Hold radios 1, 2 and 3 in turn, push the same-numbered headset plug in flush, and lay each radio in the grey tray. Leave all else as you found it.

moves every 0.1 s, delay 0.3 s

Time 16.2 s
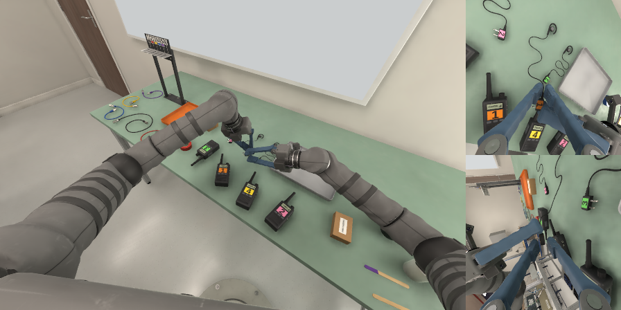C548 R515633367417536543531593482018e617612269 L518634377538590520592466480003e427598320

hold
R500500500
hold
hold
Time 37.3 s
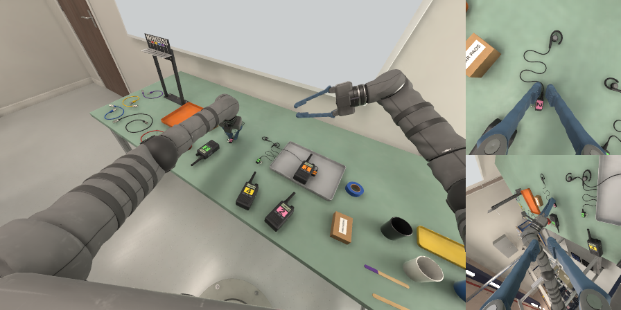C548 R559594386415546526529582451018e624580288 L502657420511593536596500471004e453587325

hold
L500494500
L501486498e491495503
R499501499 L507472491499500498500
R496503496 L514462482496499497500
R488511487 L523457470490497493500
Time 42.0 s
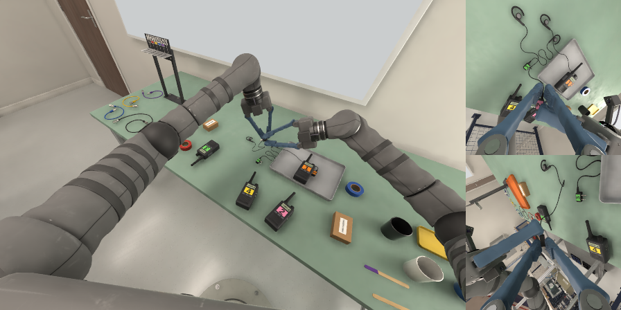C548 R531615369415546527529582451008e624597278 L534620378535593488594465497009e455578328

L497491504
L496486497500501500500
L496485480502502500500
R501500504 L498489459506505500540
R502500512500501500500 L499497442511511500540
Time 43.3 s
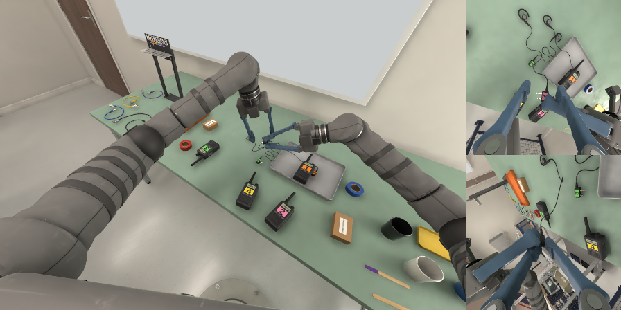C548 R530615365414544525529583453008e625598276 L530615372533594497594467492058e445581328

hold
hold
hold
hold
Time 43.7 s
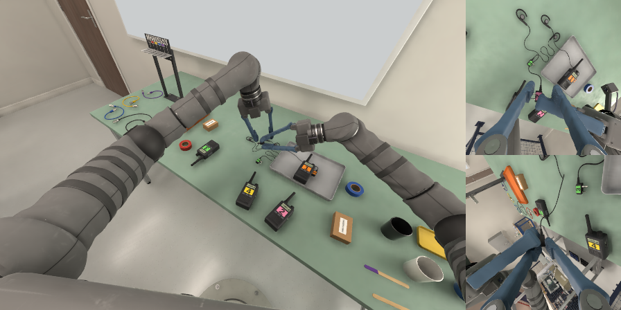C548 R528615365414545524530583452008e624598277 L531615372533594497594467491026e445581328

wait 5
L497494503
L495487507
L492472514
L489457518
L487442513
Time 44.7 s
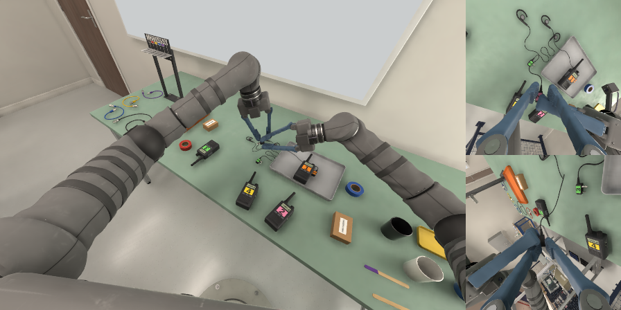C548 R528615365414545524530583452008e624598277 L530615372533595497594467491019e445580328

R501500500 L487435501502502500540e494459507
R504500504 L492450476506507501540e483478504
R509501509499500500500 L499475453511513501540e476500500
R514501516498500499500 L505502439515518501540e475519496
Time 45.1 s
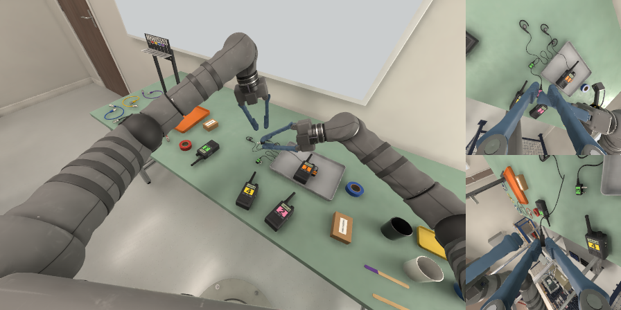C548 R528615365414545524529583452008e624598277 L527603377533594497594467491019e445572330

R517502520498501499500 L508519434516520502540e480530494
R519502522498501499500 L510529434516521502528e487534492
R520503523498501499500 L511535434516521503500e494536491
R521502524497501500500 L512540436515520503500e499536490
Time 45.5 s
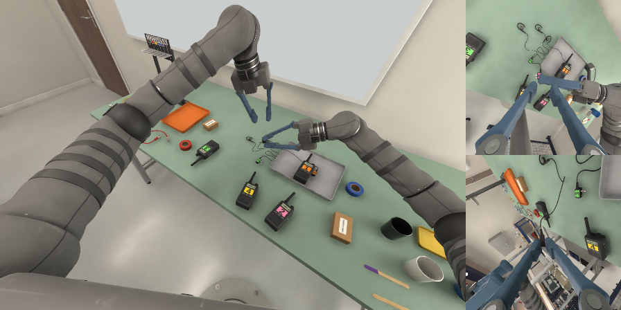C548 R531615368414545524529582451008e623597278 L526591366532595504592470477040e438568331

R521503525497501500500 L512543437515519504500e505537489
R522503525497502499500 L513546438514518504500e509537488
R522503525 L513549439514517504500e513539486
R522502525498502499500 L512554441512516504500e515542483
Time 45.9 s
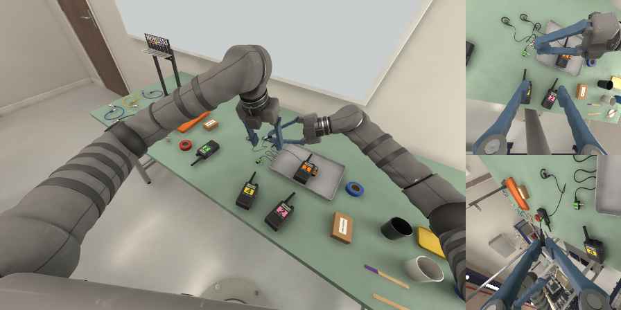C548 R536616374414546523530581450008e621595282 L528600348532594514586478455063e435579328

R521502524498501499500 L512558444511514504500e515545479
R519502522498501499500 L511561450508510503500e514548474
R516502519498501499500 L509560456505507502500e510548471
R512502514 L506553468e504542472
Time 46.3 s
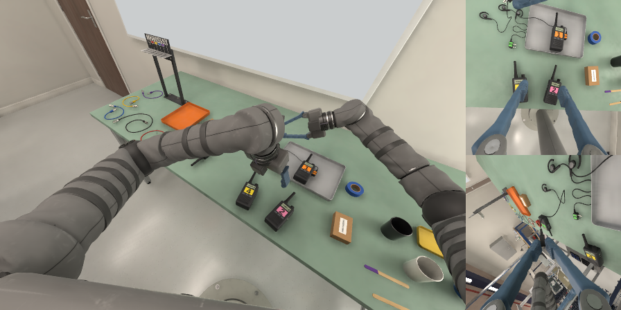C548 R544617383415547523529579446008e618592287 L533617325531592524575492434068e438592324

R508501509 L504542479e499533476
L502529490
L501518496500500500500
R501500501
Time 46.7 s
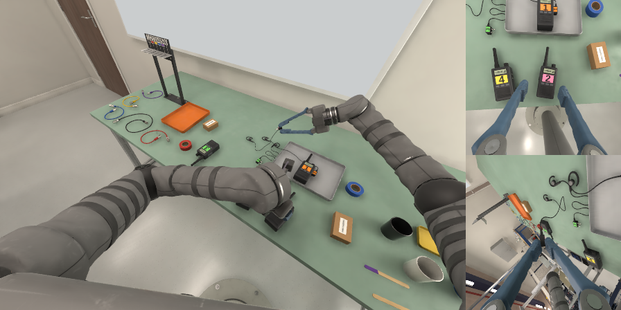C548 R549617389415548522529578444008e615588292 L536635312531591528568500427068e442607315

L500504500
hold
hold
hold
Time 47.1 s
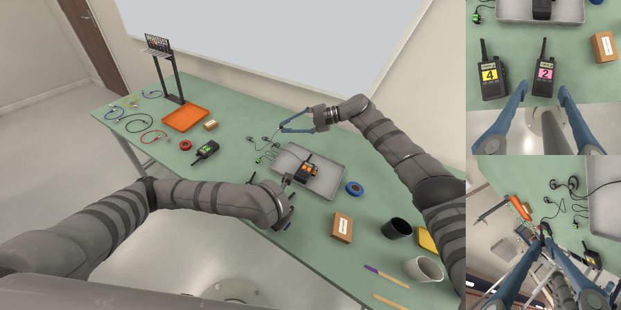C548 R551618391415548523529577444008e614588293 L537644308531591528568500426068e441613311

L500505500
L501512500
L501519500
L501523500
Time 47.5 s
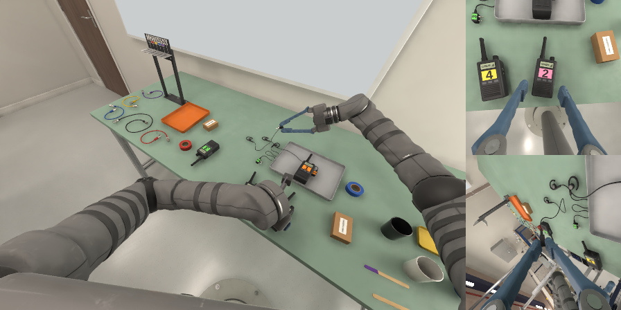C548 R551618391415548523529577444008e614588293 L537645308531591528568500427068e441613311

L500521501
L500517500
hold
hold
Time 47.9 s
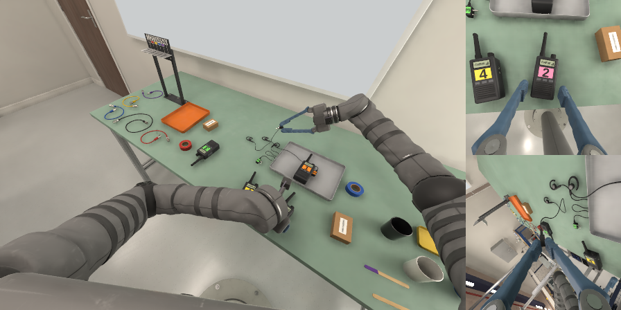C548 R551618391415548523529577444008e614588293 L537651308530591528568500427068e440616309

hold
L500501500500500500460
L500501500500500500460
L500501500500500500460
